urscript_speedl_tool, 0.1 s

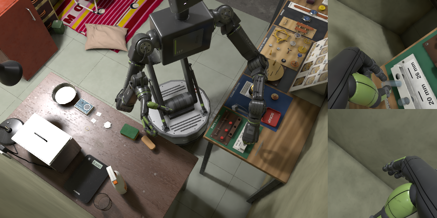R -40 1089 483, 83 7 -56, -55 -5 -83, 96, tips 15 -12 123, 21 106 124, 4 106 125, -13 107 122, -28 104 102. L 390 1462 537, 26 97 0, 40 -11 91, 1, tips 16 -36 123, 16 -60 124, 7 -45 62, -10 -42 56, -22 -42 51. Base. Camera 2338, -3 90 44, 100 3 0

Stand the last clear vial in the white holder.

speedl(in_tool([0.000, 0.000, 0.000, 0.00, 0.00, 0.00]), a=5) # right
rq_move(0) # right
set_thumb([0.000, 0.000, 0.000]) # right
set_index([0.000, 0.000, 0.000]) # right
set_middle([0.000, 0.000, 0.000]) # right
set_ring([0.000, 0.000, 0.000]) # right
set_little([0.000, 0.000, 0.000]) # right
speedl(in_tool([0.005, -0.031, -0.005, 0.06, -0.04, -0.06]), a=5) # left
rq_move(255) # left
set_thumb([0.000, 0.000, 0.000]) # left
set_index([0.000, 0.000, 0.000]) # left
set_middle([0.000, 0.000, 0.000]) # left
set_ring([0.000, 0.000, 0.000]) # left
set_little([0.000, 0.000, 0.000]) # left
set_base([0.000, 0.000, 0.00])
